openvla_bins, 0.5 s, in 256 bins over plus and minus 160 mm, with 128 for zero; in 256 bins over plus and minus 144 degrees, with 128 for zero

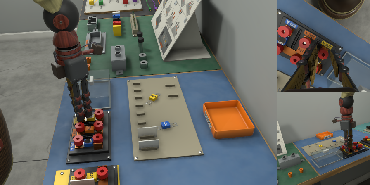R -168 48 860, 5 82 57, -62 -43 66, 31. Camera 583, -4 -82 -57

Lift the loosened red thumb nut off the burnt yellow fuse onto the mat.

128 128 128 128 128 128 36
